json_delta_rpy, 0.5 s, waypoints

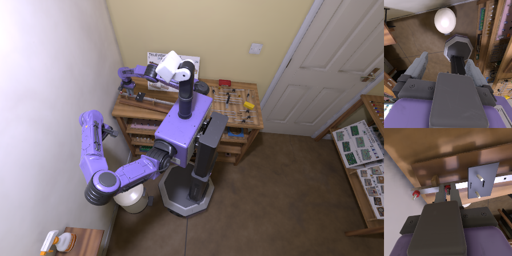R 639 -267 83, 0 0 -100, -98 -21 0, 14. L 380 250 323, 0 0 -100, 0 -100 0, 94. Base. Camera -184 538 1233, 19 -52 -83, -91 -41 6

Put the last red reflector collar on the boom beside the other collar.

{"right": {"position": {"x": 0.0, "y": 0.1, "z": -1.9}, "rotation": {"roll": 0.0, "pitch": -0.1, "yaw": 0.1}, "grip": 0.27}, "left": {"position": {"x": 0.0, "y": 0.1, "z": -0.1}}}
